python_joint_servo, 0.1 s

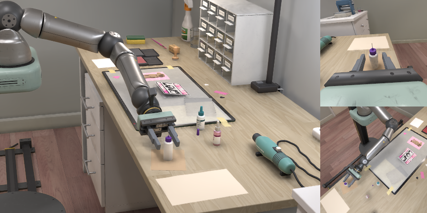R joints -4 107 -77 90 -23 -6 -51, 457 -578 44, 8 -96 -28, -100 -8 0, 50. Torso joints 515. Camera 18 -1928 742, 27 89 -38, 96 -28 2
arm.servo_j([-0.061, 1.860, -1.349, 1.570, -0.395, -0.110, -0.898])
arm.gripper.move(0.050)
torso.move(0.515)

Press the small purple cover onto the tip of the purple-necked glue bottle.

arm.servo_j([-0.073, 1.858, -1.347, 1.583, -0.395, -0.110, -0.898])
